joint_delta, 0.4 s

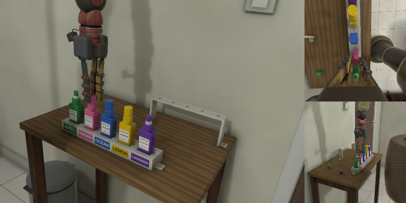R joints 5 14 47 101 1 18 68, 473 -37 150, 1 0 -100, -96 -27 -1, 23. Torso joints 404. Base. Camera 109 -671 433, 65 66 -38, 73 -68 9

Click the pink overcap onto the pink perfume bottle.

R500502501500498500499490 B500500500
